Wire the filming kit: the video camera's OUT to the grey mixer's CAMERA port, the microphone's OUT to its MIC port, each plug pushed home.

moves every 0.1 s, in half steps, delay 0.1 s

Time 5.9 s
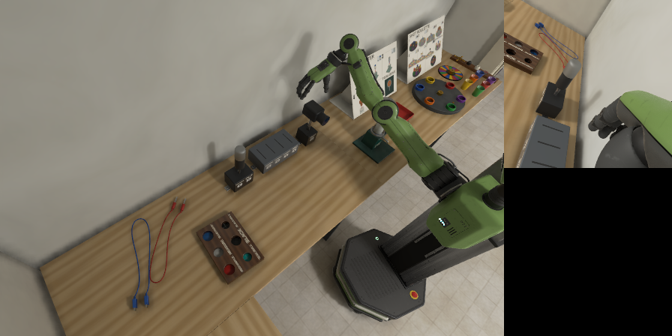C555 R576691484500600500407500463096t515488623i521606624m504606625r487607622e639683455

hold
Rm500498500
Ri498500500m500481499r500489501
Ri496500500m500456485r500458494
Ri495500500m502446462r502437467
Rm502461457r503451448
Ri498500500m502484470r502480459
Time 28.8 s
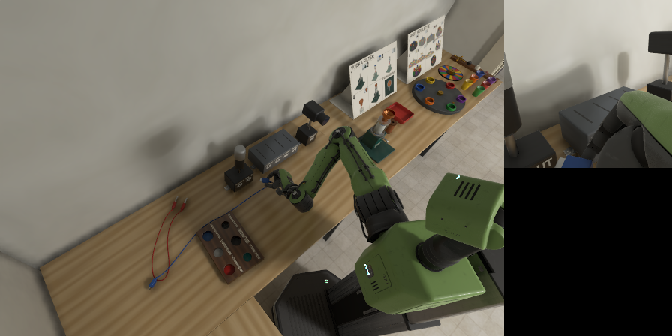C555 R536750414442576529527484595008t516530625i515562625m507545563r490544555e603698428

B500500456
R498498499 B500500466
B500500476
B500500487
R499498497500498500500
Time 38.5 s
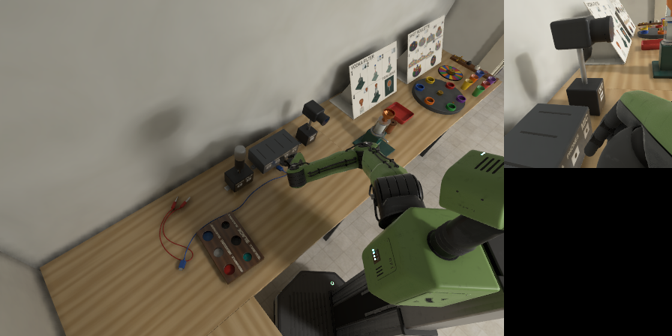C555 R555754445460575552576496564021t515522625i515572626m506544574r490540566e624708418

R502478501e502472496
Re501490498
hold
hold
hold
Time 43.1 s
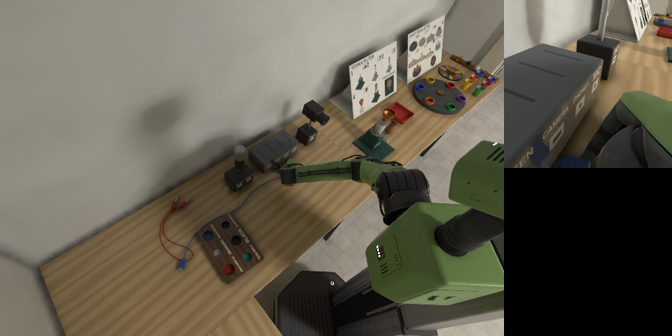C555 R553777447470590532570499571008t516529624i516559625m506544571r490540562e620715407

R504486495504500502500m500500497r500500497
R509478489504500502500m500500497
R512472483505498502500m500500497r500501497
R516468479506500505500m500500497
R513474482
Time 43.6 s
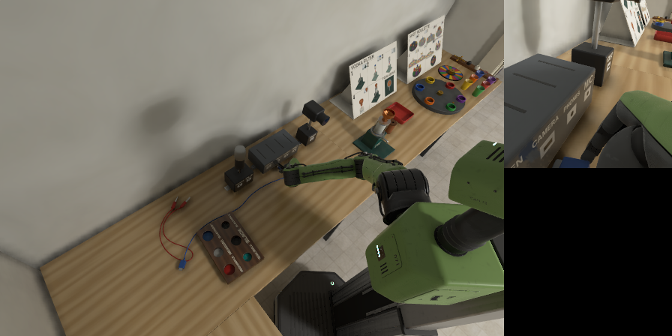C555 R555772444468588534570498571008t516529624i515560626m506544566r490541558e623713409

R507488490502500501500m500500497r500501499
R501498498
R500500500
Rm500501499r500501499
R500504500e500506500
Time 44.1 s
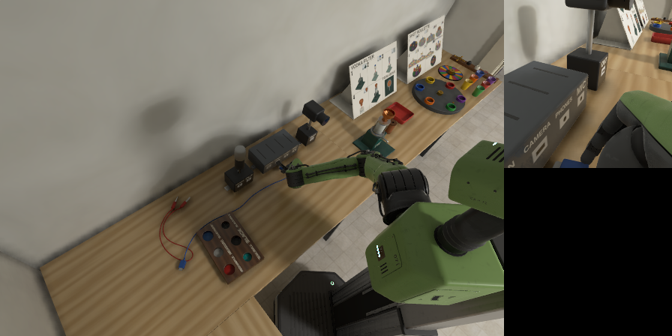C555 R557770442467587536570497571008t516529624i515560626m506544563r490542557e625711410

R500516500e500518500
R500528500e500530500
R499532497e500534500
R499522497e500524500
hold
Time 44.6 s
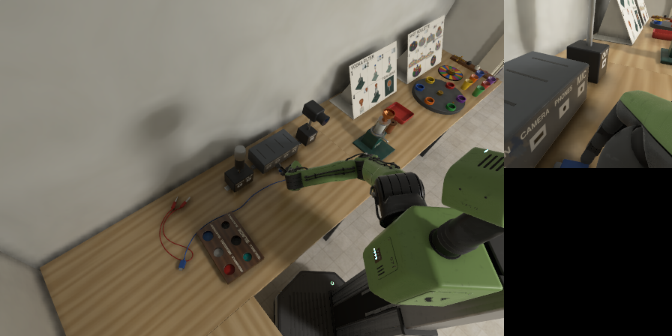C555 R557775442467587536570497571009t515529624i515560626m506545562r490543556e625716410

hold
hold
hold
Rt501507499i501493498
Rt500502499i500498499
R500500500t500499500i500501500
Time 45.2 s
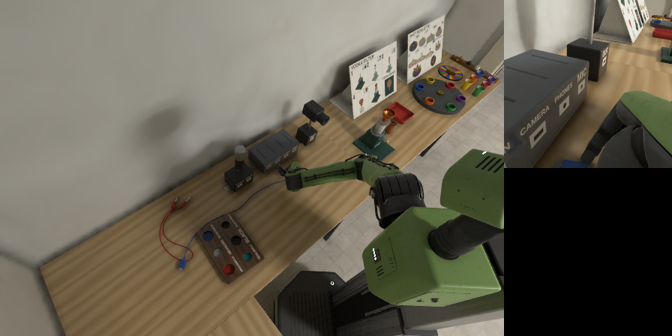C555 R557775442467587536570497571009t515529624i515560626m506545562r490543556e625717410

Rt500498500i500502500
Rt500497500i500503500
Rt500496500i499504500
Rt500495500i499508500m500499505r500498504
Rt500498500m500499504r500497506
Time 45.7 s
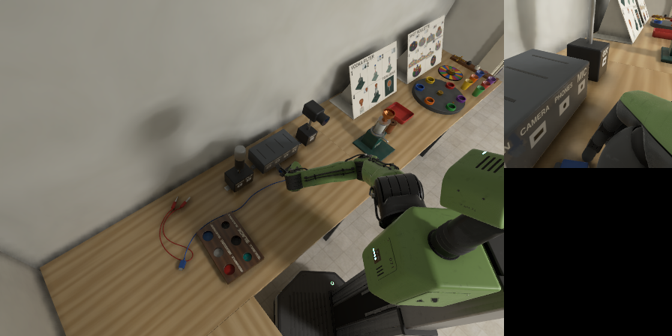C555 R557776442467587536570497571016t515524624i515565626m506545563r490543556e625717410

Rm500499507r500498508
Rt500501500i500501500
Rm500501504r500500504
Rm500500502
Rm500500502
R500504500499500502500m500500502
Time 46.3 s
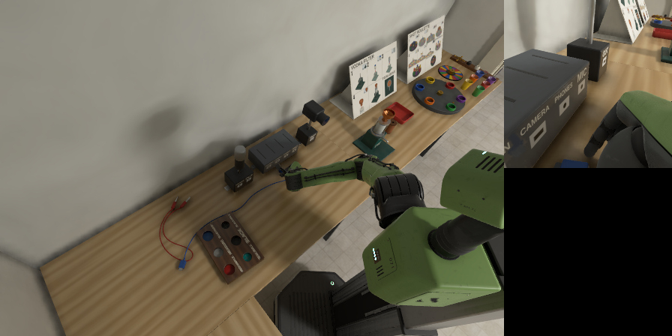C555 R557776442467587536570497571019t515523624i515571626m507544571r490540566e625717410

R498510499498498504500m500500502
R498514499498498504500m500500502
R498512499498498504500
hold
R499508502499500502500i500498499
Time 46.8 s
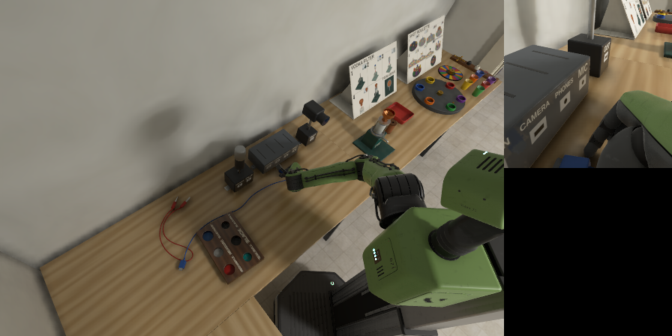C555 R556777442464587534570500572019t516524624i515571626m507544574r490540566e626717410

hold
Rt499500500
Rt499503500i500496500
R498508504t499504500
hold
Rt499505500i499495500
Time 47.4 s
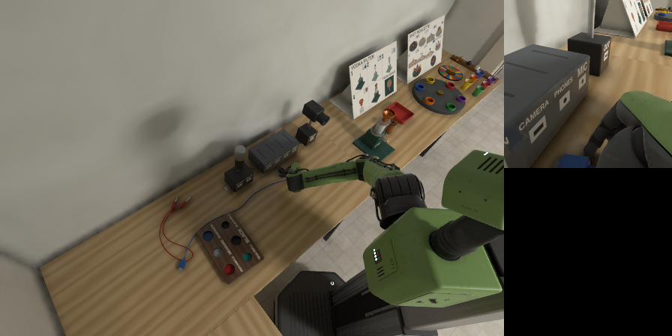C555 R556777442464587534569501572017t516525624i516571626m507544574r490540566e626717410

Rt499505500
Rt499505500i500494500
Rt499505500i500493500
Rt499505500
Rt499505500i500491499
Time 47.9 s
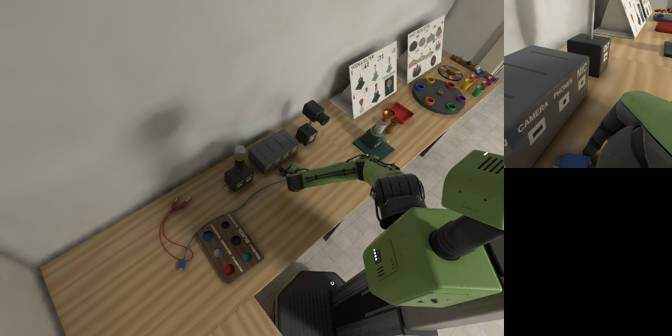C555 R557777442464587535570500572010t516531625i515568626m507544574r490540566e626717410

Rt500501500i501490499
Rt500505498i501490497
Rt501512496i502484495m500500498r500501498
Rt501519493i503479493m500500497r500500497
Rt501520493i503479493m500500497r500500497
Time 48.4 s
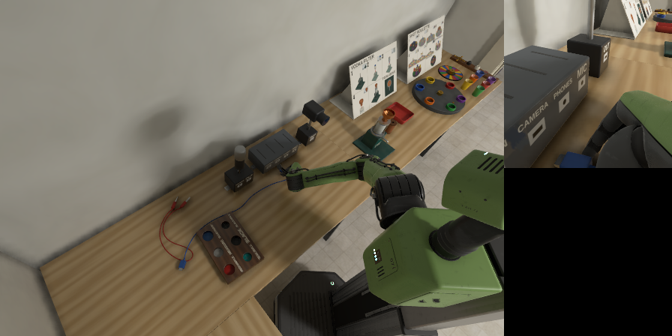C555 R557777442464587535570500572006t516533625i516565626m507544574r490540565e626717410

R497508501m500500497r500500497
R497500501500500500500m500500497r500500497
R500492500502500501500m500500497r500500497
R500482500505500504500
R503472499506500505500t502513496i502485496m500500497r500501497
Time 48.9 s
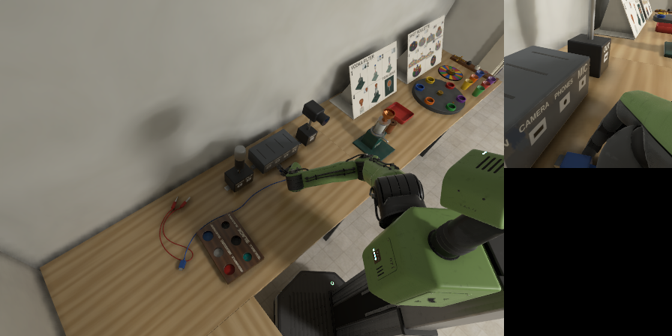C555 R556776442464586535570500572005t515534624i516564626m507544569r490540560e626716410

R504466500508500506500t502508497i501490497m500500497
R504468502508500506500t502509497m500500497r500501498
R502480501t501510497m500500497r500501498
Rm500501498r500501499
hold
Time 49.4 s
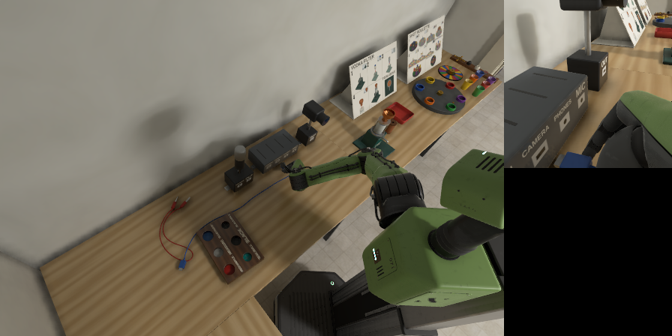C555 R557769443460583540570499572006t516533624i516564626m507544564r490542557e628711414

hold
hold
hold
R498502499502500501500e499508502
hold
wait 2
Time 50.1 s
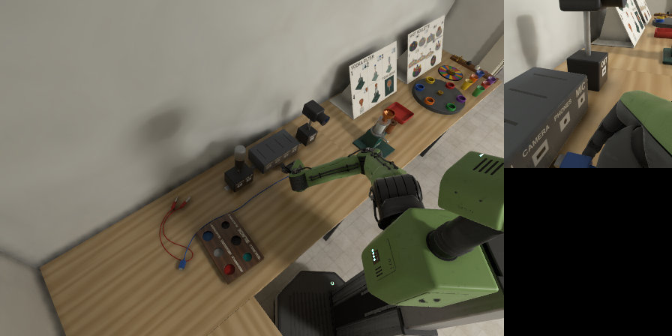C555 R557770443460582541570499572007t516533624i515564626m507545563r490542556e628712415

hold
R498488499503502499500
R498476499504504500500t502514496i502486496r500501500
R496464500506508501500t502516495i502485495
R496460500508508501500
R496464498508508501500i502484495
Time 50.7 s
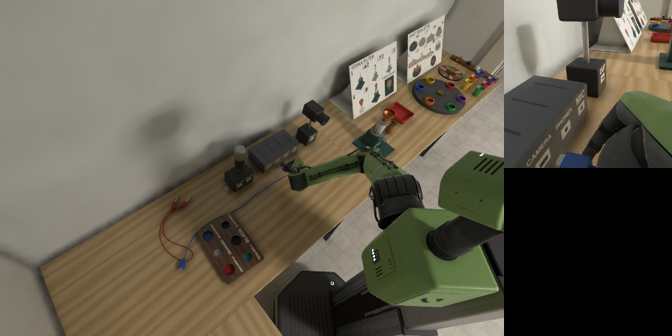C555 R557765443461581544572497570006t516533624i515564626m507545563r490543556e626712415

R498472499505506502500
R500484500t501516495
hold
hold
hold
